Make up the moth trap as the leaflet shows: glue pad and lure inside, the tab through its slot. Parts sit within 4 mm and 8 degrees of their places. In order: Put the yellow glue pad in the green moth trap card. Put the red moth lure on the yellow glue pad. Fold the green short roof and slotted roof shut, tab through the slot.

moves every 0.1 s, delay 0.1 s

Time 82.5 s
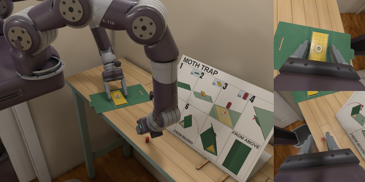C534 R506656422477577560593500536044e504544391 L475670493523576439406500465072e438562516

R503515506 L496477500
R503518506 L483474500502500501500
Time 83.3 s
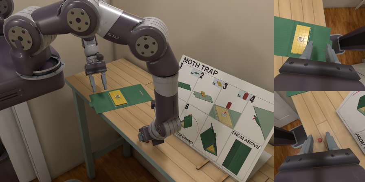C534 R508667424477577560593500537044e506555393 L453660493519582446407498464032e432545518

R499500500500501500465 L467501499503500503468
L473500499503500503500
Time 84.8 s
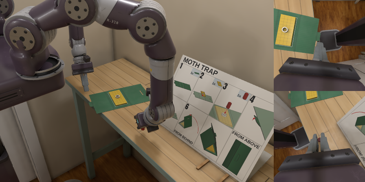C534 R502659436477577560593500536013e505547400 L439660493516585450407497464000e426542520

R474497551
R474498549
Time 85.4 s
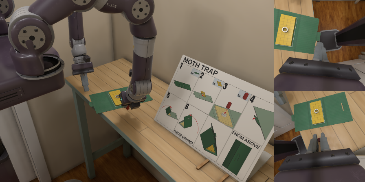C534 R487658468477577559593500536013e498545429 L439660493516585450407497464000e426542520

R475498549e476499544
R477498546e475500541
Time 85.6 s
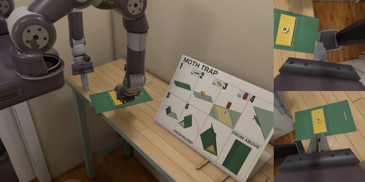C534 R482658478477577559593500536013e492545439 L439660493516585450407497464000e426541520

R479498541e477500534
R482499534
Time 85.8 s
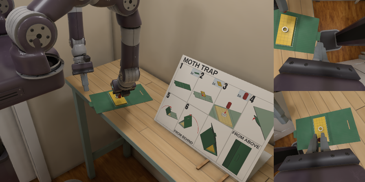C534 R477658490477577559593500536013e485544451 L439660493516585450407497464000e426542520

R487503526
R492507517
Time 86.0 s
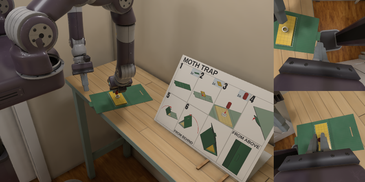C534 R474658495477577560593500536013e483545454 L439660493516585450407497464000e426541520

R496506509
hold
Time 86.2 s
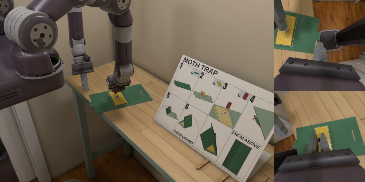C534 R473660498477577560593500536013e480547457 L439660493516585450407497464000e426541520

hold
hold
hold
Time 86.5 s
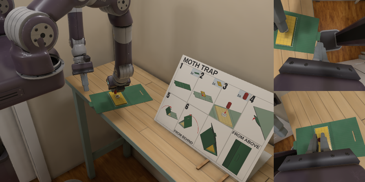C534 R473660498477576560593500536013e480547457 L439660493516585450407497464000e426541520

R503503500
R506508501
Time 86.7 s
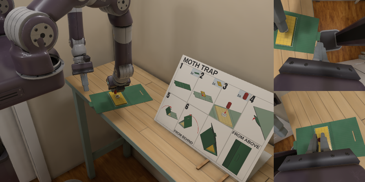C534 R473660498477576560593500536013e480547457 L439660493516585450407497464000e426541520

R506510501
R504510500
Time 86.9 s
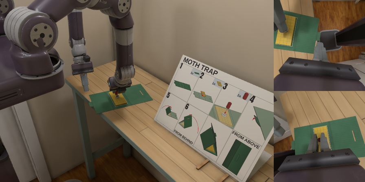C534 R475663499476576560593500536013e481550457 L439660493516585450407497464000e426541520

R501508499
R500506499
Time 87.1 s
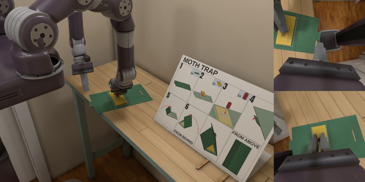C534 R475665499476576560593500536013e481551457 L439660493516585450407497464000e426541520

R499503500
R499501500500501500521
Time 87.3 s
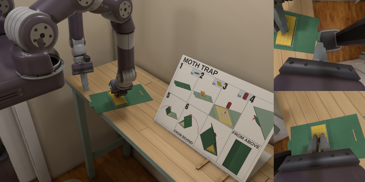C534 R476666499477576560593500536013e482553457 L439660493516585450407497464000e426541520

hold
hold
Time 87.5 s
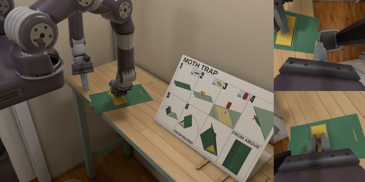C534 R475666499477576560593500536034e481553457 L439660493516585450407497464000e426541520

hold
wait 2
R501487499499500499500
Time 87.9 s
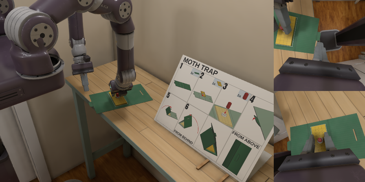C534 R476666499477576560593500535034e481553457 L439660493516585450407497464000e426541520

R506476501
R522477506496499498500
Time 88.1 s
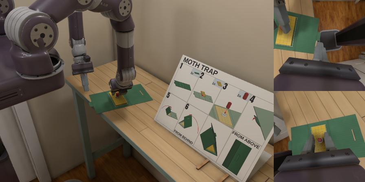C534 R477661499478577560594500535034e481548457 L439660493516585450407497464000e426541520

R537487511493499496466
R548494514491500495500
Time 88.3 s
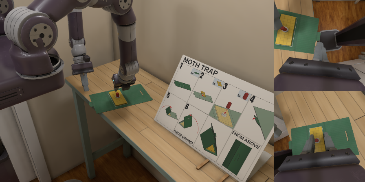C534 R484659501479580556593499536027e483545457 L439660493516585450407497464000e426542520

R550498514491500494500
R549499514491500494500
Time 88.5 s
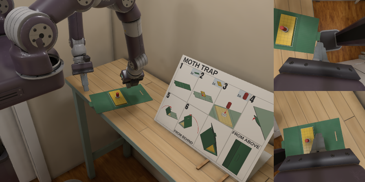C534 R492658503481584551593499536000e484545457 L439660493516585450407497464000e426542520

R544499513492500494500
R539499511493500495500
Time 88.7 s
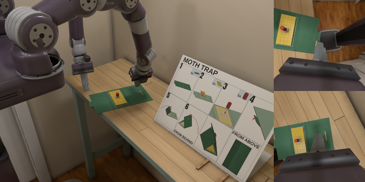C534 R504659507485588545593497537000e488546459 L439660493516585450407497464000e426541520

R533501509494500496500
R524505506495500497500
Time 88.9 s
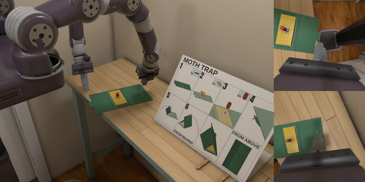C534 R510659508486590541593497537000e489548459 L439660493516585450407497464000e426541520

R515508504497501497500
R506506502
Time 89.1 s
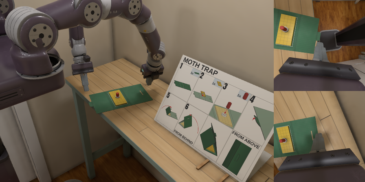C534 R515661509488592538593497537000e489553459 L439660493516585450407497464000e426541520

R501502500500500499500
hold
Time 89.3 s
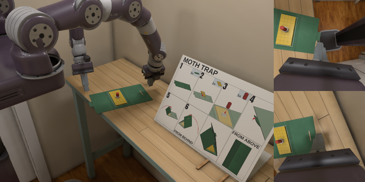C534 R516661510489592538593496537000e489554459 L439660493516585450407497464000e426541520

R499499499
R498500502 L499501499
R492506515 L500508499
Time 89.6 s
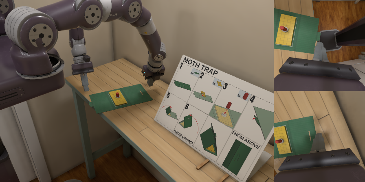C534 R516661510489592538593496537000e489554459 L439660493516585450407497464000e426541520

R486512529500500501500 L500516498501500500500
R483515534 L499518498
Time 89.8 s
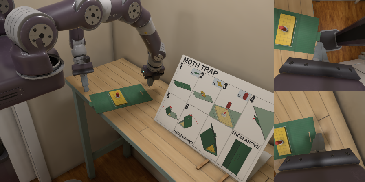C534 R515662512489592538593496537000e488556460 L439661493516585450407497464000e426543520

R485514531 L499516499
R489512521500500500500 L499512499
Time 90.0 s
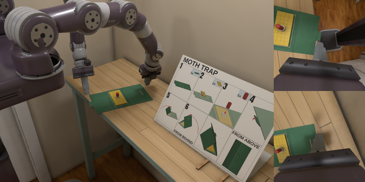C534 R512666519488592537593497537000e485562463 L439666493516585451407497464000e427547520

R493511512 L499509499
R496508504 L500507499
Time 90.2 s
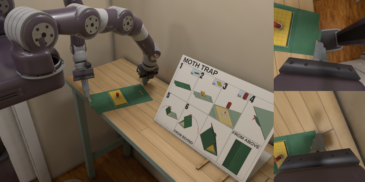C534 R509669525488592537593498537000e482568465 L439668493516585451407497464000e427550520

R498505500 L500504499
R499503499 L500502499
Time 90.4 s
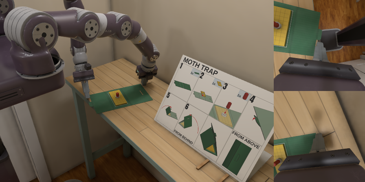C534 R509671526487592537593498537000e481572465 L439670493516585451407497464000e427551520

R498502499 L500502500
R497503498 L501501500
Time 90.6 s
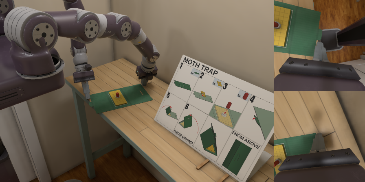C534 R509671526488592537593497537000e481573465 L439671492516586451407497464000e427552520

R496503498 L503501501
R495502498 L503500501
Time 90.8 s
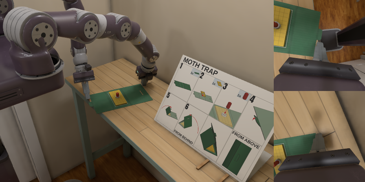C534 R509671526488592538593497537000e481572465 L439671492516586451407497464000e427552520

R495501497
R495499498 L503498501
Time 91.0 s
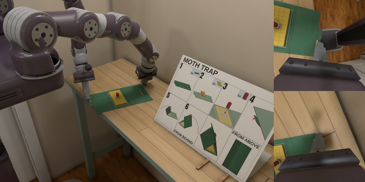C534 R508671526489592538593496537000e481572465 L439671493515585450407496464000e427552520

R496496498 L502496500
R496492498 L501493500
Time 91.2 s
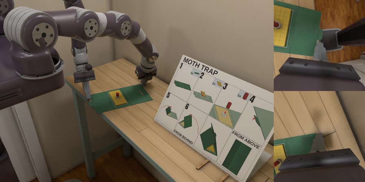C534 R508671526488592537593497537000e481570466 L440671493516586451407496464000e427552520

R496488497 L501490500
R495486497 L502489500
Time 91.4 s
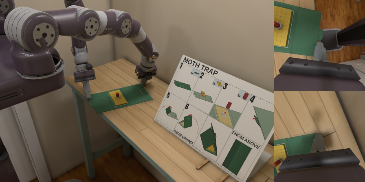C534 R508670526488592537593497537000e481569466 L440670493516586451407496464000e427551519

R495484497 L503488501
R494482497 L504486502
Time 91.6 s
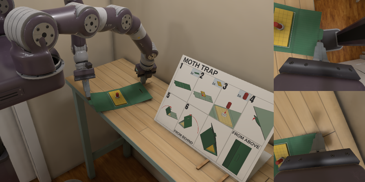C534 R507667526488592538593497537000e481565466 L440668493516586451407496464000e427549519

R492481496 L505485502
R490481495 L506485502
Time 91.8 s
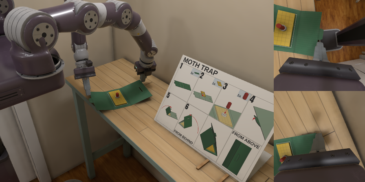C534 R506662525488592538593497537000e481558467 L441664493516586451407496464000e427545519

R490483495 L506487502
R496496497 L502497500e504498503
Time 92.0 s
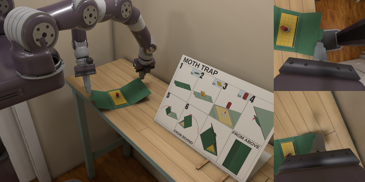C534 R505659525489592538593496537000e481553467 L442661494516586451407496464000e428542519

R504511501 L497507498
R507519502 L495512498
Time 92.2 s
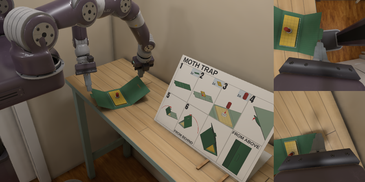C534 R504658524488592538593496537000e481553467 L442661494516586451407496464000e428542519

R506518502 L494512498
R504515501 L488510494
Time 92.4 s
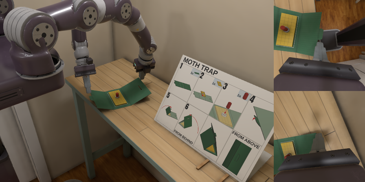C534 R506663525488592537593497537000e481561467 L441664493516585451407496464000e428546520

R504512501 L483508488
R503508500 L490507482501500499500
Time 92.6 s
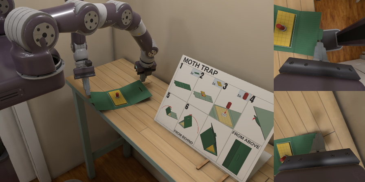C534 R507665525487592537593498537000e481563466 L439666492516585451407497464000e427547520

R502505500 L501506477501500498500
R501504499 L507505476501500498500
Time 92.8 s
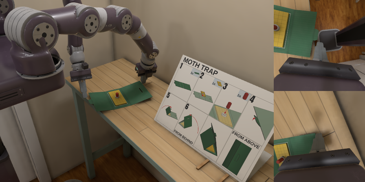C534 R508668526487592537593498537000e481568466 L437668488517586451407498464000e428550515

R500502499 L508503478
R499500499 L506501486
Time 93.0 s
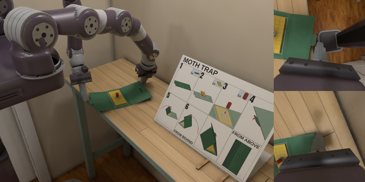C534 R508669526487592537593498537000e481569466 L438669483518586452407499464000e429550511

hold
hold
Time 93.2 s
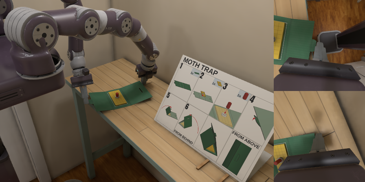C534 R508669526488592537593498537000e481569466 L440670481518586452407499464000e430551509

hold
hold
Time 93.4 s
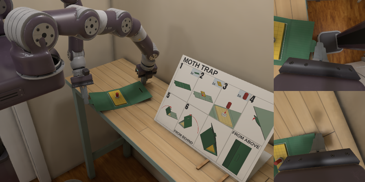C534 R508669526488592537593497537000e481569466 L439670481518586452407499464000e430551510

hold
R499499498
R499499497 L500500499
